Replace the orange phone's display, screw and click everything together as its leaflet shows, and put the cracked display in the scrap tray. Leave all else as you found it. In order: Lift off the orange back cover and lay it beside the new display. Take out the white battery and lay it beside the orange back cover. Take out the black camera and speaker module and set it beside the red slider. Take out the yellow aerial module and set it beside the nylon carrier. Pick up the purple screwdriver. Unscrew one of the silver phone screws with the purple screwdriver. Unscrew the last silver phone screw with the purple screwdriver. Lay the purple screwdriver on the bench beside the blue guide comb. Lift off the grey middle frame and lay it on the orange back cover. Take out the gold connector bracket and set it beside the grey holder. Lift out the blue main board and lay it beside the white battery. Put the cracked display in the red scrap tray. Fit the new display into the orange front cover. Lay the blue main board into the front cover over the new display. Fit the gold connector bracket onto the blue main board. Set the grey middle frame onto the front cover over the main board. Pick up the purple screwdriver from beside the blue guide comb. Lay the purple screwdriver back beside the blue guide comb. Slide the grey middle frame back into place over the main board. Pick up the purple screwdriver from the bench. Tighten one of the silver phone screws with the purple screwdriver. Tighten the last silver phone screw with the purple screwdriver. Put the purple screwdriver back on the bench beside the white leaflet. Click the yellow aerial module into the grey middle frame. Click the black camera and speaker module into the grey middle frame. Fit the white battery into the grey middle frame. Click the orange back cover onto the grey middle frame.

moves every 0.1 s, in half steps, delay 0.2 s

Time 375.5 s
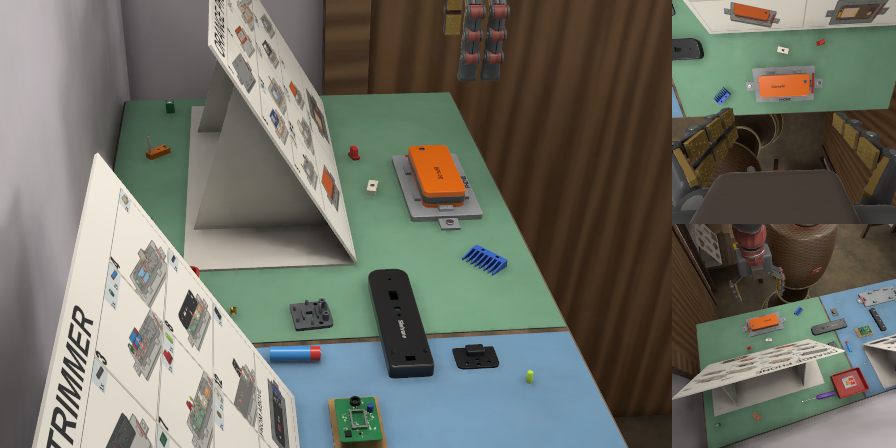C533 R541610516499600500490500599130e605469474

done
